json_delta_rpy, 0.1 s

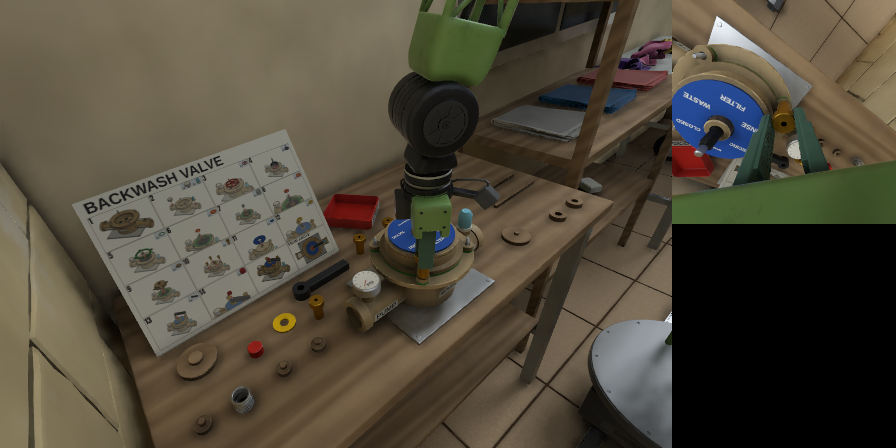R 814 131 138, 0 0 -100, 5 100 0, 26. Base. Camera 911 567 529, 7 -82 -57, -99 -1 -11

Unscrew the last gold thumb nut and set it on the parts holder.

{"arm": {"rotation": {"roll": 0.0, "pitch": 0.0, "yaw": 0.1}, "grip": 0.17}}
